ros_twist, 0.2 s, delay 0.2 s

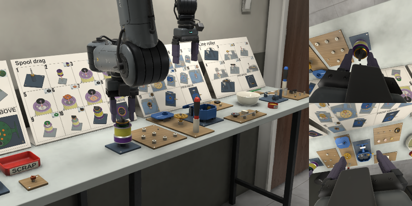R 379 -320 1033, 0 0 -100, 0 -100 0, 94. L 257 84 903, 0 0 -100, 42 91 0, 46. Camera -637 734 1254, 72 -64 -27, -66 -75 0

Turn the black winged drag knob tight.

right_twist: {linear: {x: 0.000, y: 0.000, z: 0.000}, angular: {x: 0.00, y: 0.00, z: 0.00}}
right_gripper: {position: 0.094}
left_twist: {linear: {x: 0.000, y: 0.000, z: 0.000}, angular: {x: 0.00, y: 0.00, z: 0.84}}
left_gripper: {position: 0.046}
